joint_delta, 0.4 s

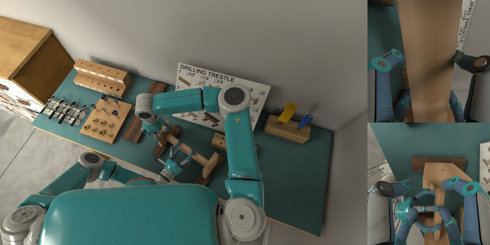R joints 91 27 -83 97 -88 81 -9, 396 -15 202, 0 -1 -100, 12 -99 1, 56, tips 0 -35 123, 34 0 123, 0 34 123, -34 0 123. L joints 49 6 -107 92 -52 -74 -25, 344 -127 89, 79 -62 -2, 45 54 71, 78, tips 0 48 123, 44 0 123, 0 -43 122, -49 0 122. Torso joints 571. Base. Camera 28 -166 1025, 44 4 -90, -4 -100 -7

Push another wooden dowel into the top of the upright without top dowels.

R501508500552494498545501t500500499i501500500m500500500r499500500 L500501501502500499499485t500456485i440495463m508558461r554496474 B500500500
